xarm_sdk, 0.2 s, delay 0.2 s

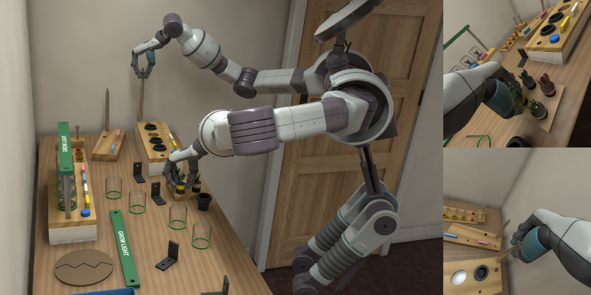R 884 -304 1172, 1 0 -100, 100 -9 1, 5, tips 21 43 153, 34 68 154, 9 70 154. L 599 167 921, -1 0 -100, -99 14 1, 27, tips 22 -34 153, 34 -82 155, 9 -81 154. Base. Camera 327 1684 1732, 8 -92 -39, -99 -13 9
right.set_servo_cartesian([883.7, -303.6, 1171.7, 179.5, -0.2, 84.7])
right.set_gripper_position(37)
right.move_thumb(21.5, 43.3, 153.0)
right.move_index(33.9, 67.6, 154.5)
right.move_middle(9.0, 70.1, 154.2)
left.set_servo_cartesian([598.6, 166.6, 920.5, 179.6, -0.1, -98.3])
left.set_gripper_position(195)
left.move_thumb(21.7, -33.9, 153.3)
left.move_index(34.0, -82.2, 154.6)
left.move_middle(8.9, -81.1, 154.1)
base.move(0.0, 0.0, 0.0)

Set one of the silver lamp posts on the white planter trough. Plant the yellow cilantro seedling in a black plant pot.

right.set_servo_cartesian([854.4, -326.3, 1159.3, 180.3, -0.3, 84.7])
right.set_gripper_position(0)
right.move_thumb(22.2, 50.9, 150.3)
right.move_index(32.7, 63.0, 152.8)
right.move_middle(8.8, 66.1, 152.4)
left.set_servo_cartesian([598.5, 166.4, 920.5, 179.6, 0.0, -98.3])
left.set_gripper_position(183)
left.move_thumb(22.1, -34.5, 153.1)
left.move_index(34.0, -82.0, 154.5)
left.move_middle(8.9, -80.4, 154.0)
base.move(0.0, -0.2, 0.0)
